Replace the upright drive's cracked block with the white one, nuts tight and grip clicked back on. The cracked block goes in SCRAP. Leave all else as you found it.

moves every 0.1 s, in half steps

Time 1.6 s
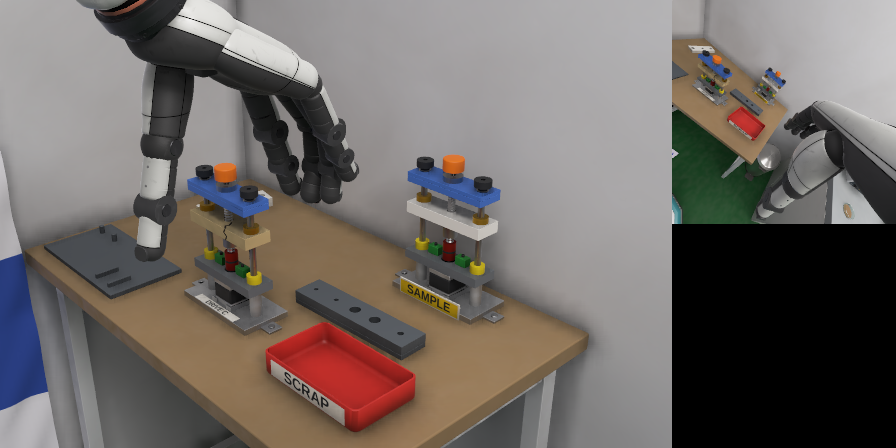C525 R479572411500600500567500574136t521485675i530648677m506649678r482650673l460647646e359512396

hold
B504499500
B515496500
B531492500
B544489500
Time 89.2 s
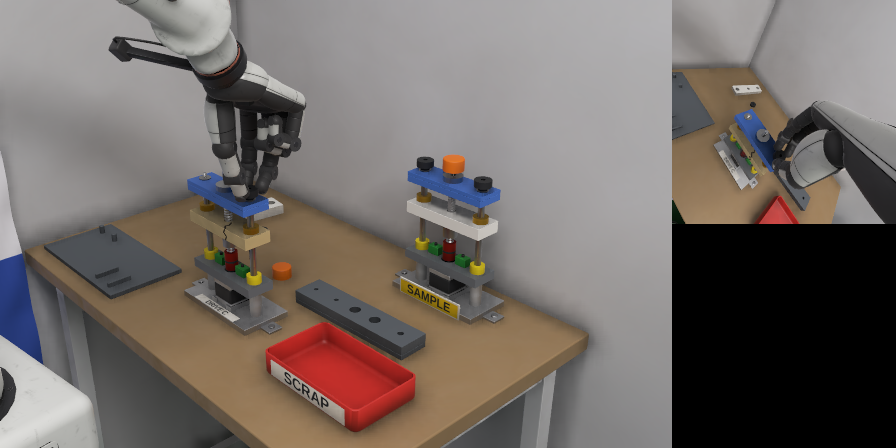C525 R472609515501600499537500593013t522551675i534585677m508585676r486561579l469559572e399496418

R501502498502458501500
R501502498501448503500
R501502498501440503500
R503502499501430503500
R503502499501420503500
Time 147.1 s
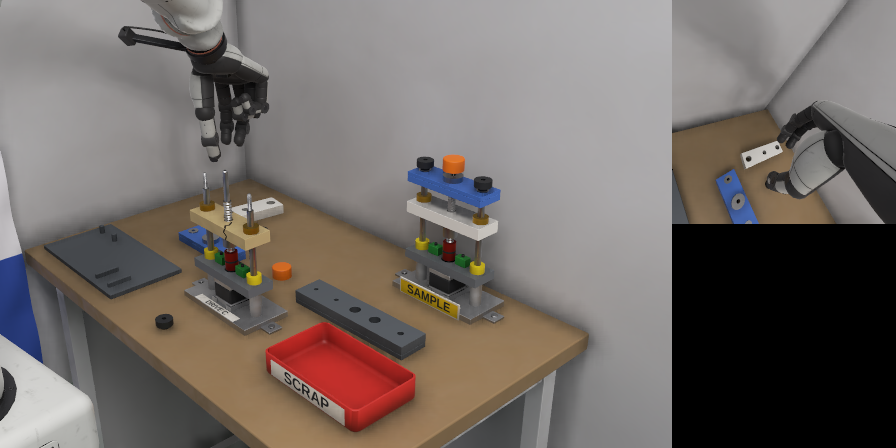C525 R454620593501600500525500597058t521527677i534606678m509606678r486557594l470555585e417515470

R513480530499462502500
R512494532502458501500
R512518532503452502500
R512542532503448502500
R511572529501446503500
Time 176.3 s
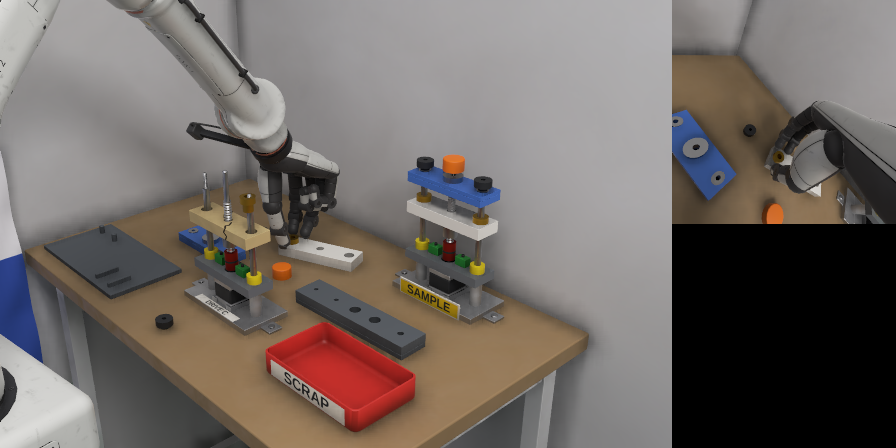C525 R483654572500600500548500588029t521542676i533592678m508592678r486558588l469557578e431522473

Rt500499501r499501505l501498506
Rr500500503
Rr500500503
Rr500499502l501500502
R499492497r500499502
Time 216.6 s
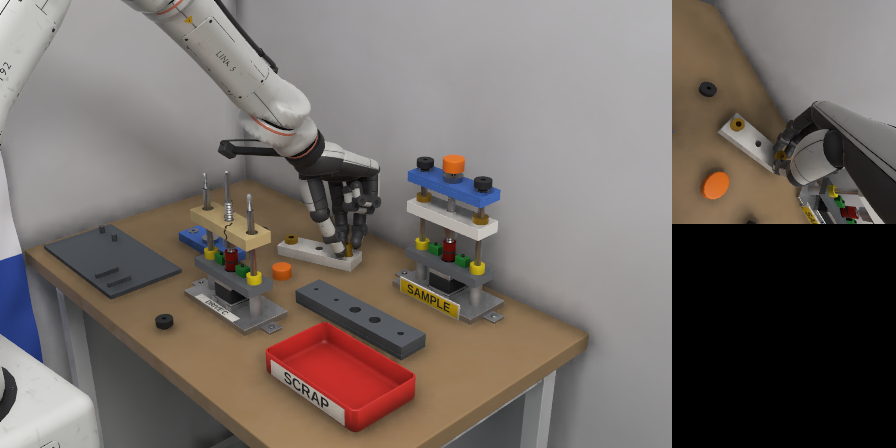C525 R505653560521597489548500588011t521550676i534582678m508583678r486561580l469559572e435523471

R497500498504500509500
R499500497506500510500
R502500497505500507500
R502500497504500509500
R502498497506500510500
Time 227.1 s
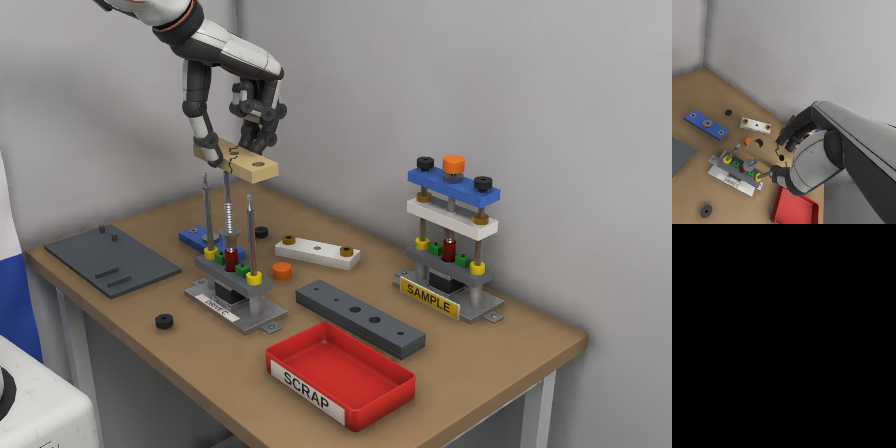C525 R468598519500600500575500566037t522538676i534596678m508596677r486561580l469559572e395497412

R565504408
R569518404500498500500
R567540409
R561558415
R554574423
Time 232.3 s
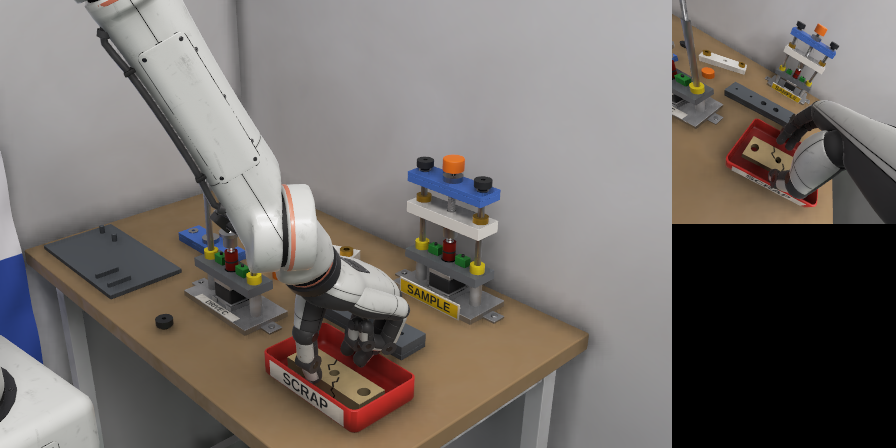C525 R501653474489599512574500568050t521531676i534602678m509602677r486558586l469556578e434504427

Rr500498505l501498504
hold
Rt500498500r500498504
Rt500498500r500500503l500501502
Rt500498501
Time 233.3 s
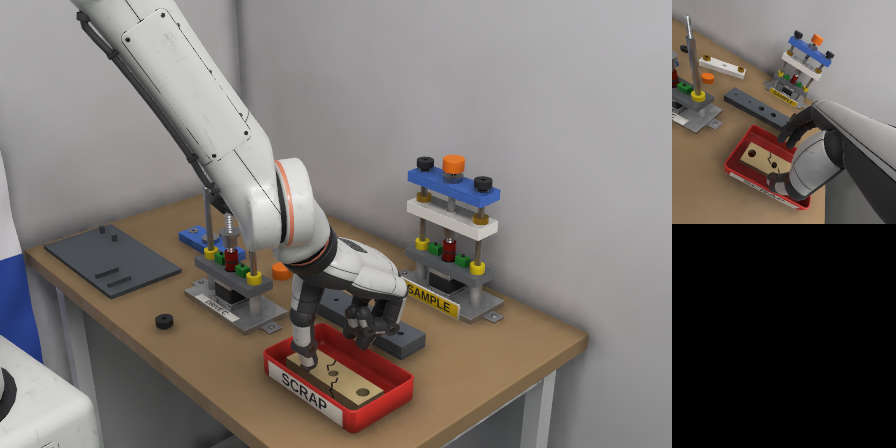C525 R501646475491599511574500568060t522525677i534606678m509606677r486557594l469555585e428502426

R495474543497496498500
R494484572497492496500t500502500
R491488598496488495500
R489492615497488496500
R488496624497488496500
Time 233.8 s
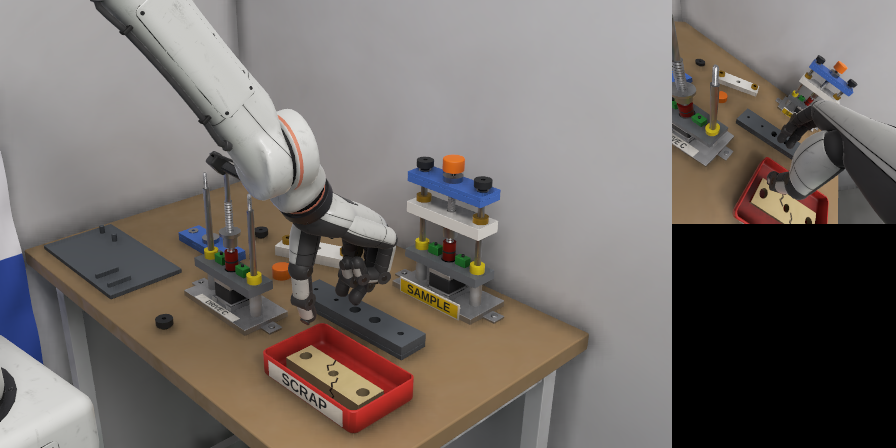C525 R499643499493600506568500574058t522527677i534606678m509606677r486557594l469555585e426502433

R490498625497486496500
R490502625500486496500
R489504622500488496500
R489502622500488496500
R489500622500486496500
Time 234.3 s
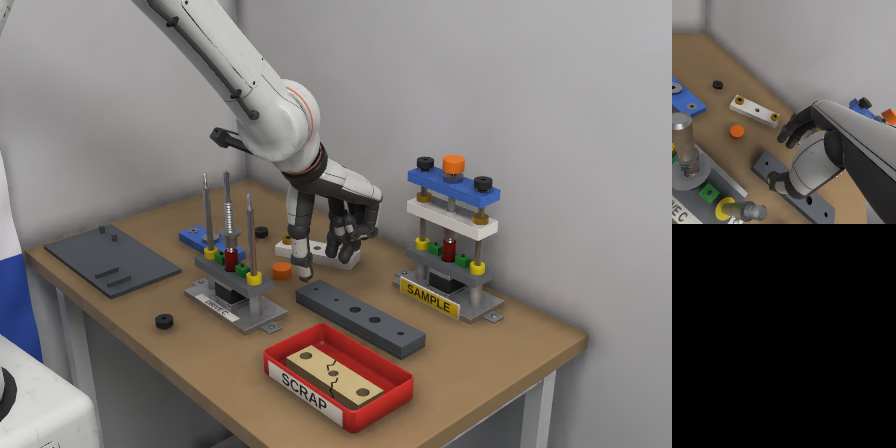C525 R496645532496600502558501582058t522527677i534606678m509606677r486557594l469555585e431508448

R491500623500486496500
R489500622500488496500
R490502618502488497500
R491500603502490497500
R494500577500494496500
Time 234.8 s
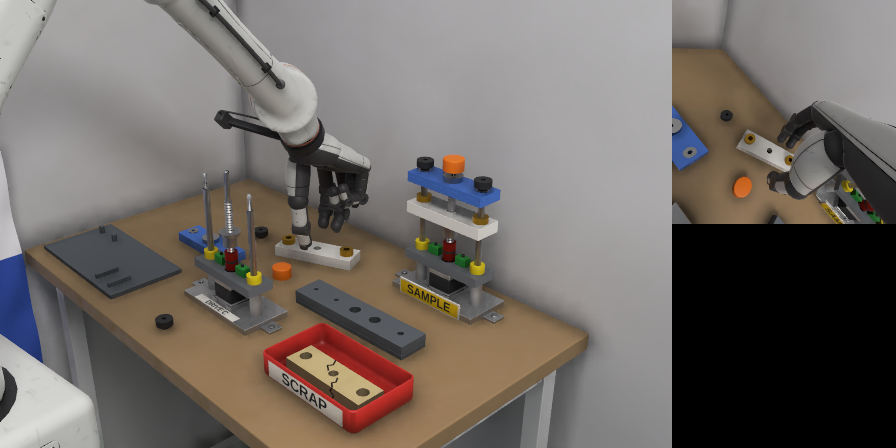C525 R494647562498600499549501587058t522527677i534606678m509606677r486557594l469556585e435518465

R494498547500496496500
R498498520
R501496503
R502498497503500499500
hold
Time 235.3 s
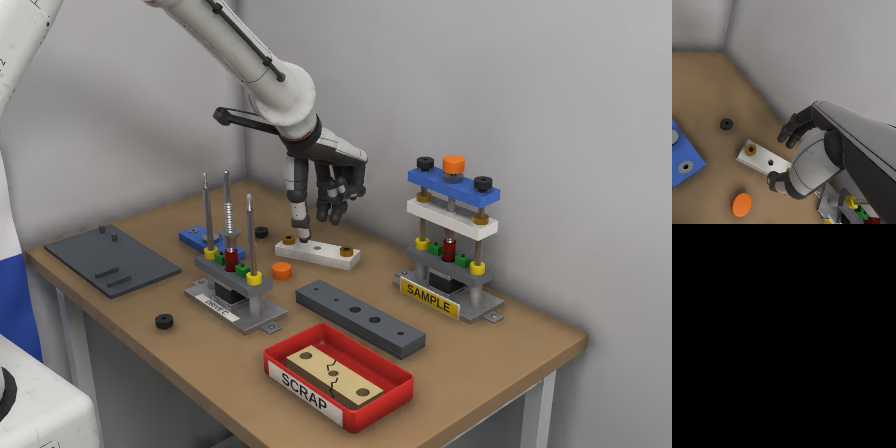C525 R494647566500600500547500588058t522527677i534606678m509606677r486557594l469556585e435520468

hold
hold
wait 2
R499496497
hold
hold
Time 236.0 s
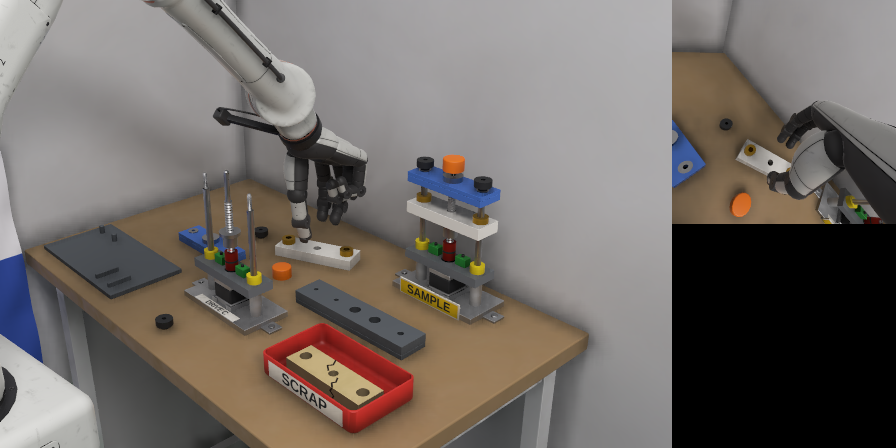C525 R494647566500600500547500588058t522527677i534606678m509606677r486557594l469556585e435520468

hold
R499504497500498500500
R499512497500496500500
R500522496500494500500
R499528497502492501500
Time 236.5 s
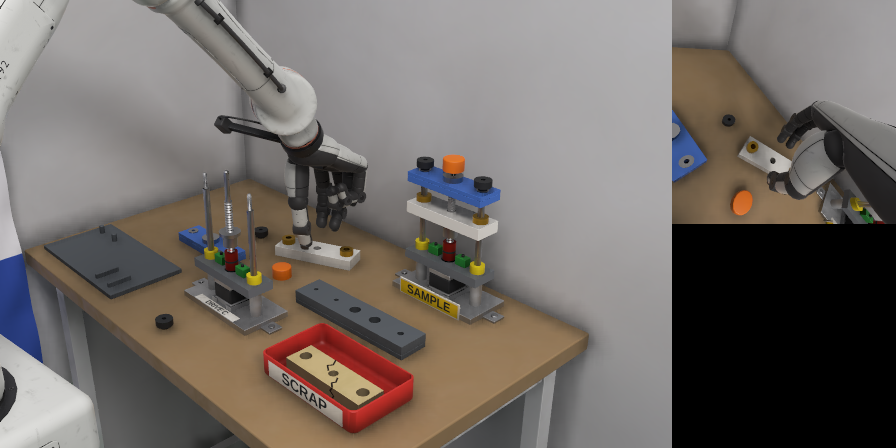C525 R494651566500600500544500590058t522527677i534606678m509606677r486557594l469556585e436521469

R499534497
R501536498500498500500
R499528497
R498516499
hold
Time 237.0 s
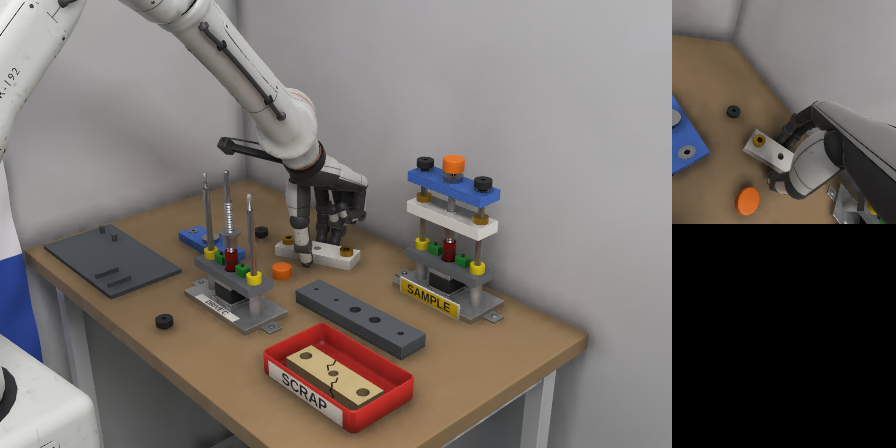C525 R494658566500600500543500591058t522527677i534606678m509606677r486557594l469556585e439525472

hold
hold
Rt500503500i500498500m500498500
Rt500508500i500492500m500492500
Rt500512500i500489500m500489500
Rt500511500i500489500m500489500
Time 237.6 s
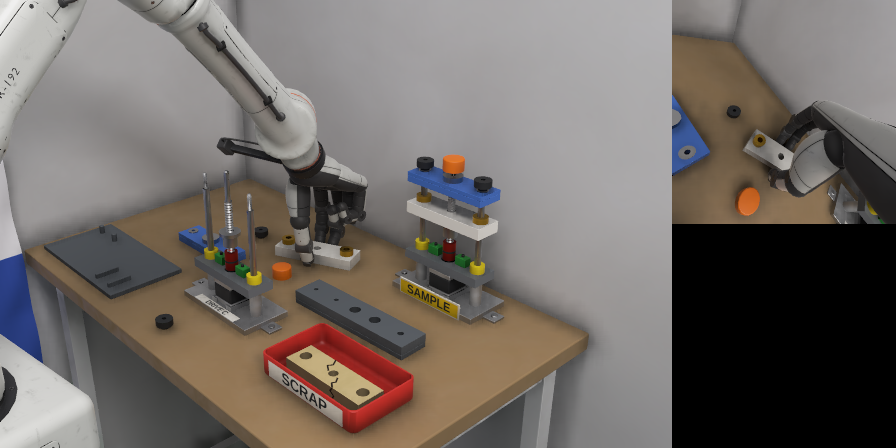C525 R494658566500600500543500590049t522532677i534601678m509602678r486557594l469556585e438525472

Rt500511498i499496499m500496499r500500499l501500499
Rt502529491i498488496m500489495r500500496l501501496
Rt505547481i497480493m499480491
R501498498t505548479i497476492m499477490r500500496l501501496
R501496498t505549480i497473492m499474490r500500496l501501497
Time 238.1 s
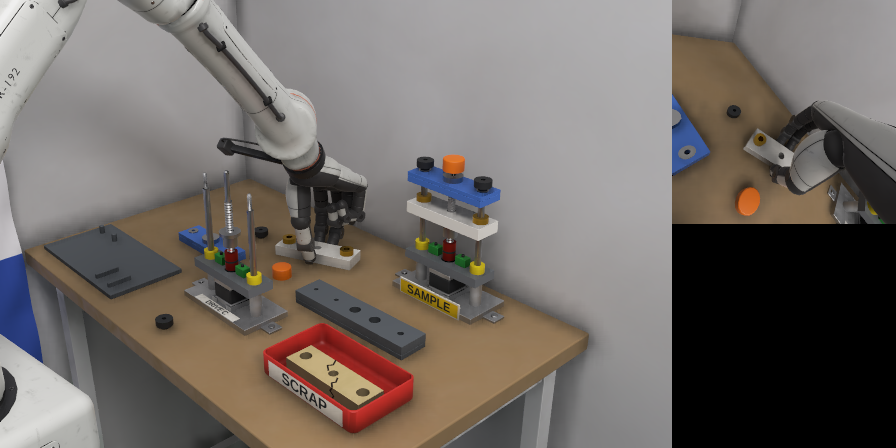C525 R494658566500600500543500591037t522539676i533598677m508598677r486557590l470557581e439525472

R499486497t505548480r500500496l501501497
R499474497r500501496l500501497
R501468498t505548480m499475490r500501496l500500497
R501468498t504545482i497476493m499477491r499501496l500501497
R501478498t504542484i498477494m499479492r499501496l500501497
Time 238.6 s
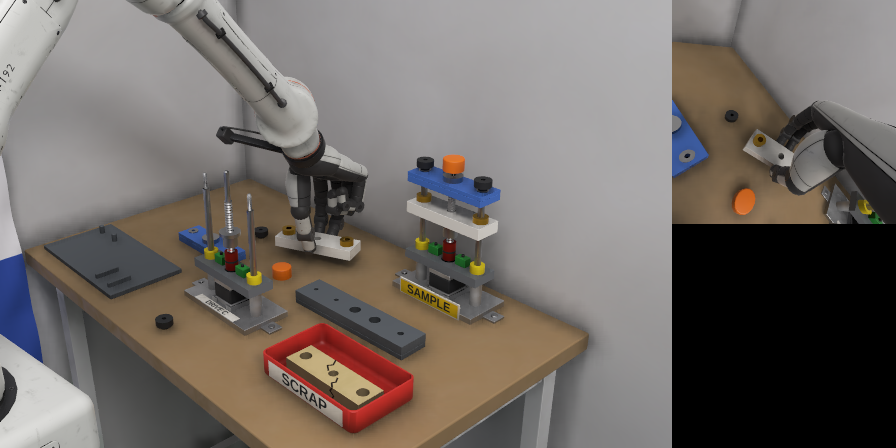C525 R494653566500600500543500590037t522539676i533597678m509597677r486558584l470558576e437523470

Rt504540485i498478494l500501497
Rt503539486i498479494m499480493r500502498l500501498
Rt503537487i497480494m499481493r500502498
R497494496t503535488i498481494m499482493
R493480492500502500500t503534489i498482495r499502499
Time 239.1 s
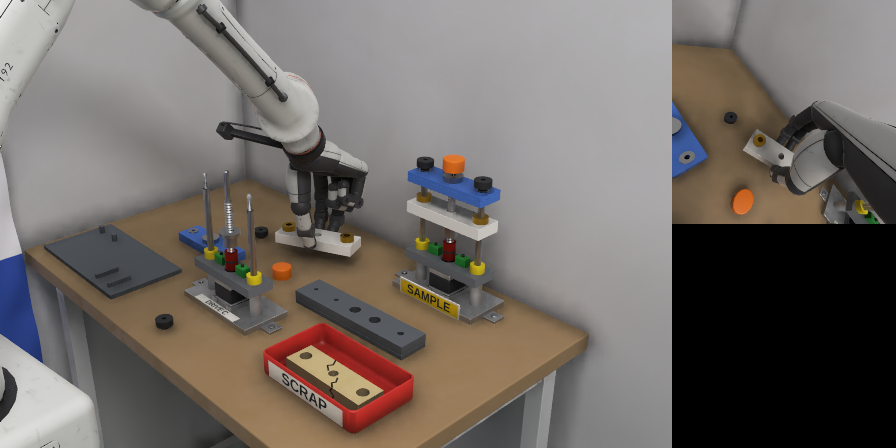C525 R494652566500600500543500590037t522538676i533597678m508597678r486560580l469559573e437522469

R486462483500506500500t503533489m500483494
R481438473500510500500t503535488m500482493
R472420464500512500500
R469404457500514500500t504541485i497479494m499479492
R466396454500518500500t504543484i497477493m499478491
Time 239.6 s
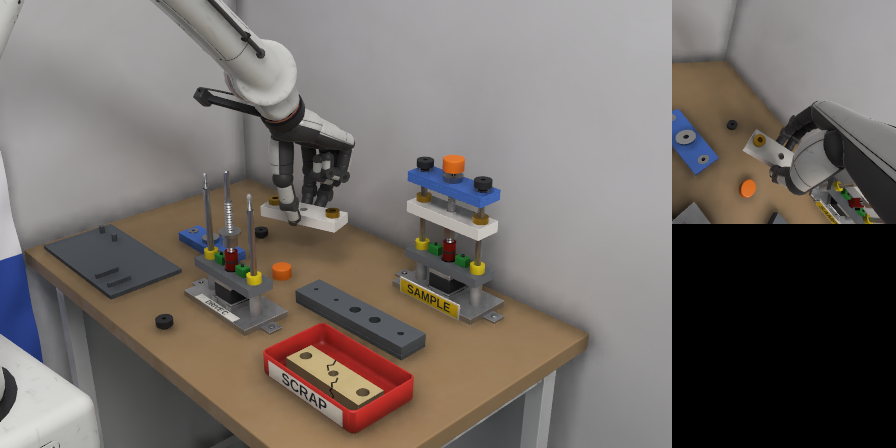C525 R489638560500600501550499587037t522538676i534597678m509597678r485561580l469559573e427511458

R465394451497518501500
R460390448497518501500
R457398442497518501500
R448404432497518501500
R440420423496518503500
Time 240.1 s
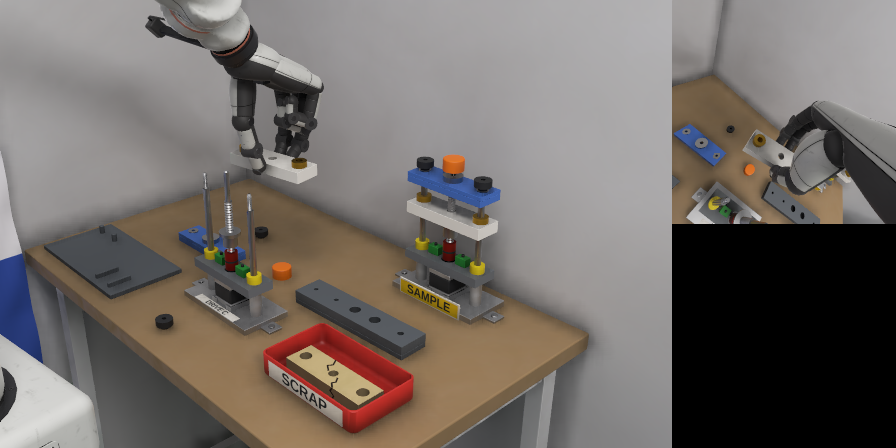C525 R478610546501600501564498577037t521538676i534597678m509597677r485561580l469559573e410499436

R438436418496518503500t505541485i498478494
R443454425496516503500
R455470441497512501500
R470494463i497479494m498479492
R486512481496502503500t504540486m498480492
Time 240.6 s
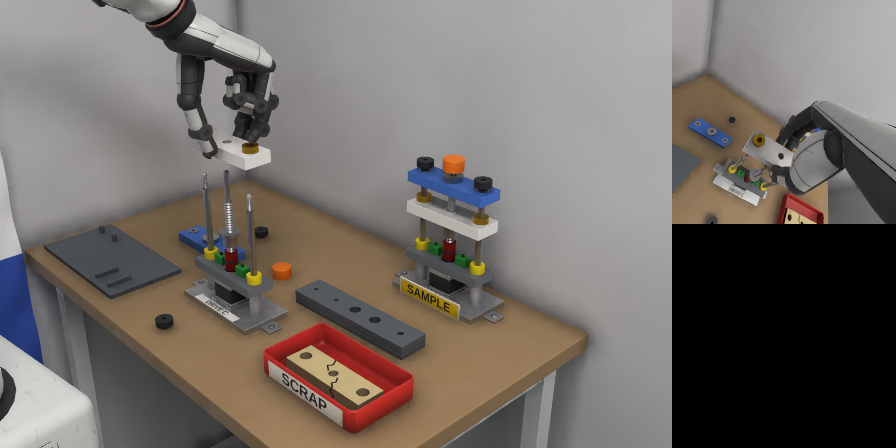C525 R463598527501600502575498567037t522538676i534597678m509597677r485561580l469559573e397497415

R495514493496502503500
hold
Rt504539486i497480494
hold
R501500498
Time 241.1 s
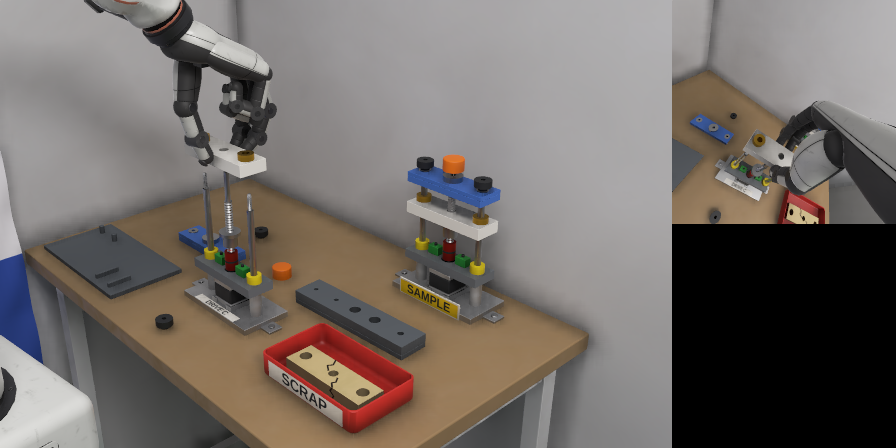C525 R463600526500600500575500566037t522538676i533597678m508597677r485561580l469559573e398497416

R499510497t504540485i498478493
R500520496
R500522496t504541485m500479492
R499522497500502500500
R499522497
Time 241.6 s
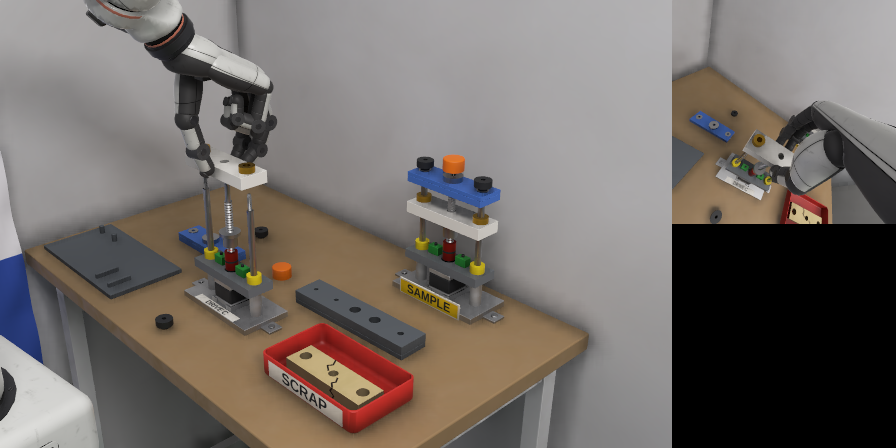C525 R463605526500600500575500566037t522538676i534597678m509597677r485561580l469559573e399497417

R501522498
R501520498
R499520497
R499520497
R499520497
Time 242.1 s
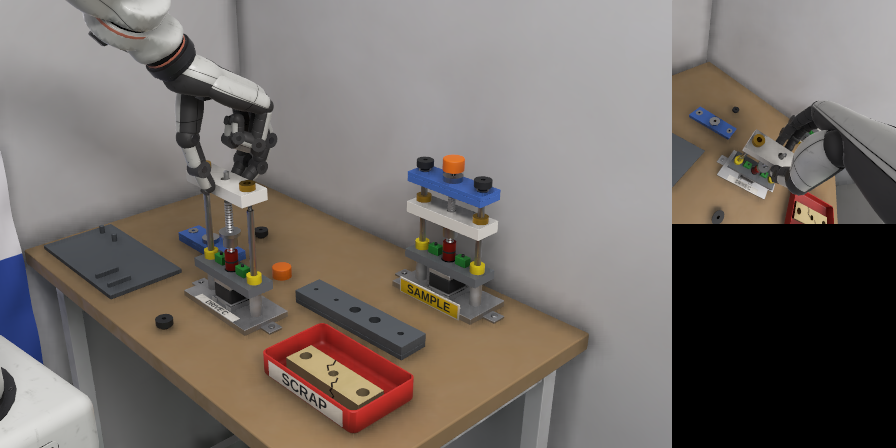C525 R463610526500600500576500565037t522538676i534597678m509597677r485561580l469559573e400497420

R501520498
R501518498t504540485i497479494m498480492
hold
hold
hold
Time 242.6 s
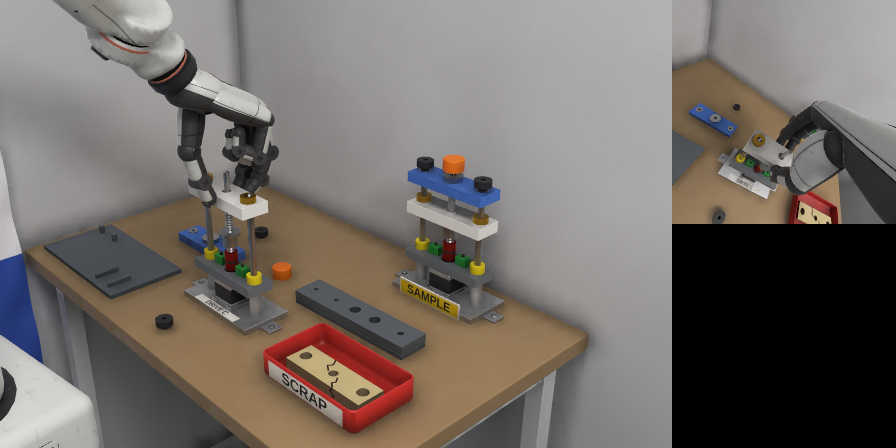C525 R463615526500600500576500565037t522538676i533597678m508597677r485561580l469559573e401497422

R498498499t504541485i498478493m500479492
hold
hold
R500498500
R499500502
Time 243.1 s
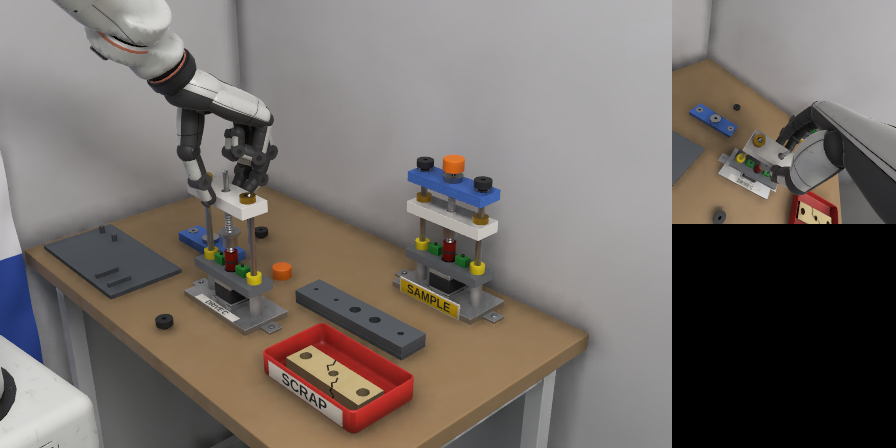C525 R462615526500600500576500565037t522538676i534597678m509597677r485561580l469559573e401497422

R498500499
R497500496
R498500495
R500502496
R503502495
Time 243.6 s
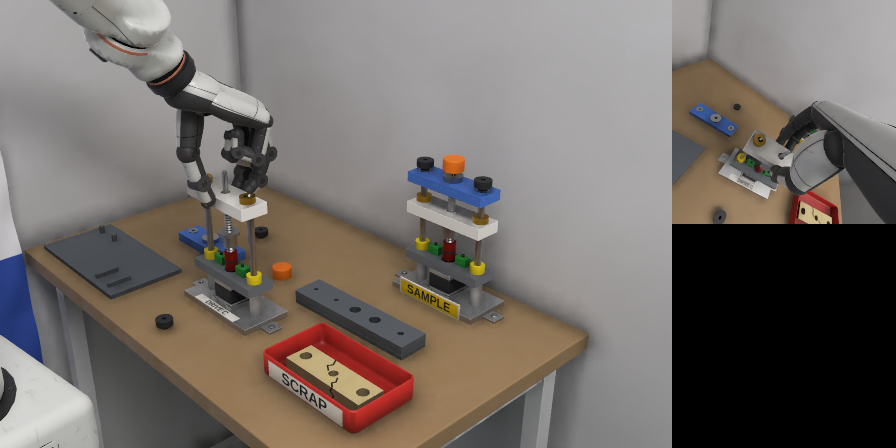C525 R462616526500600500576500565037t522538676i534597678m509597677r485561580l469559573e401497423

hold
R504500497
R504500500
R503500504
R501500503
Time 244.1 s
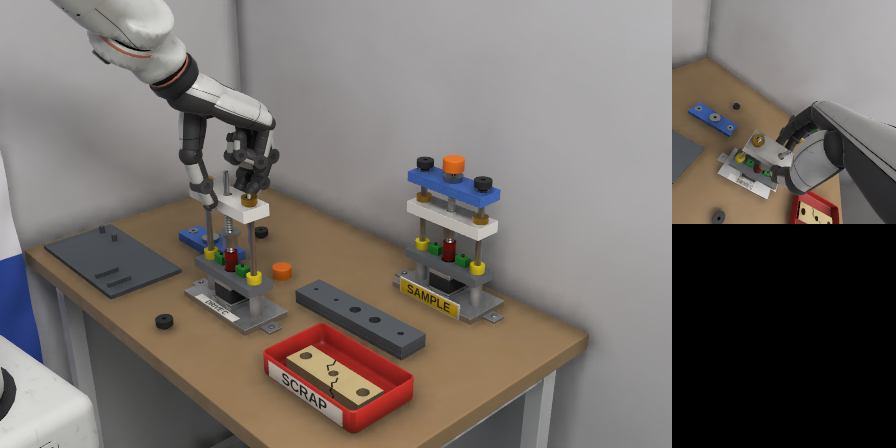C525 R463616526500600500576500565037t522538676i534597678m509597677r485561580l469559573e402497423

R497500501
R496500500
R494500499
R496500495
R498500495
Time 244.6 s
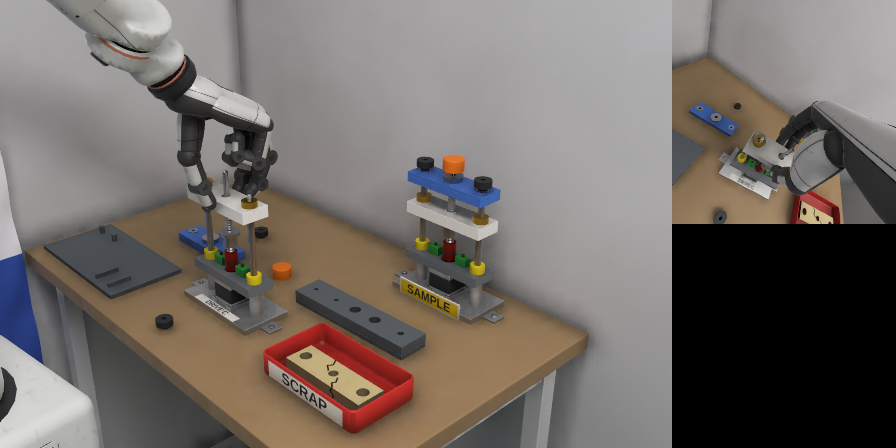C525 R462617526500600500576500565037t521538676i534597678m509597677r485561580l469559573e402497423

R500500496t505540486i497479494
R501502494
R503502495
R504502497
R503500499
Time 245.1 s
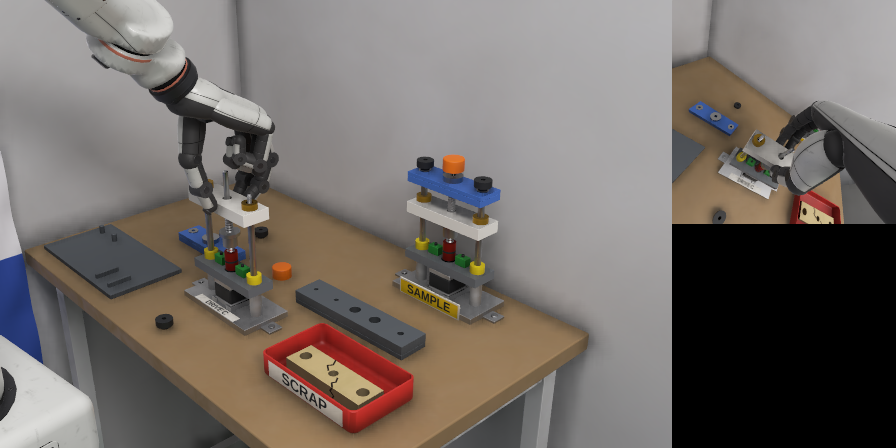C525 R463618526500600500576500566037t522538676i533597678m509597677r485561580l469559573e402497424

R502500501
R501500503
R497500501
R496498500
R497498498t505539486i498480494m499480492
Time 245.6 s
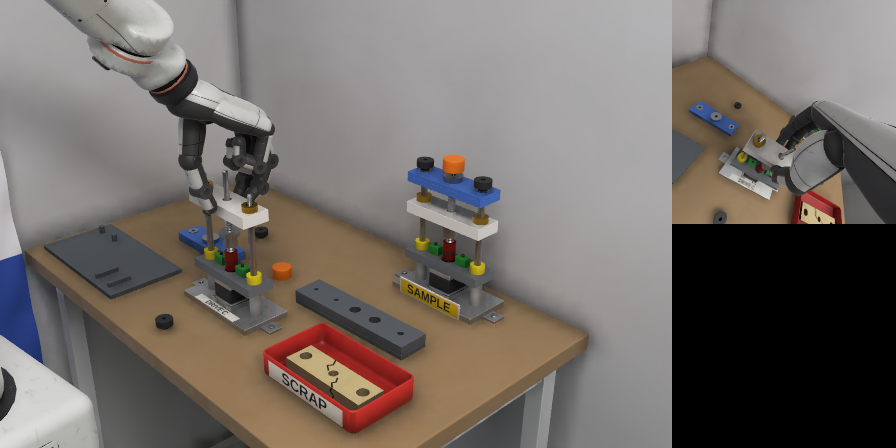C525 R463618526500600500576500565037t522538676i533597678m509597677r485561580l469559573e402497425

R497500496
R498500495
R498500495
R501500494
R503502495
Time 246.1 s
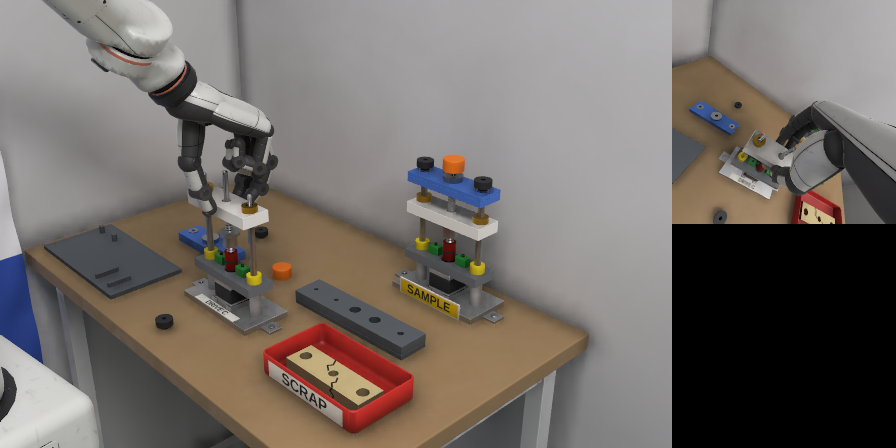C525 R462619526500600500575500566037t522538676i534597678m509597677r485561580l469559573e402497424

R504502497
R503500499
R502500501
R499500502
R497508501
